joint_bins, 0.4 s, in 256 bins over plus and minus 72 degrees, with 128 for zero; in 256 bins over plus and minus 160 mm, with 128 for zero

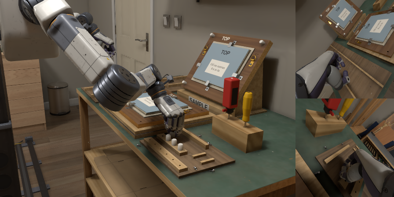R joints 27 48 -56 108 16 -103 117, 459 -330 37, 0 -1 -100, 34 -94 1, 8, tips 15 29 125, 16 62 126, 7 44 67, -10 41 60, -22 41 54. L joints 9 80 -20 125 67 -51 15, 451 322 203, 0 0 -100, -90 43 0, 5, tips 18 -33 106, 18 -61 108, 6 -43 74, -10 -40 66, -22 -39 60. Torso joints 821. Base. Camera -100 -1201 493, 44 85 -30, 89 -46 0

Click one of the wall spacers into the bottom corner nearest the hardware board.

128 138 132 122 134 141 121 0 128 128 128 127 129 129 128 128 128 128 128 128 128 128 128 128 129 128 128 129 128 128 14 128 128 128 128 128 128 128 128 128 128 128 128 128 128 128 127 128 128 128
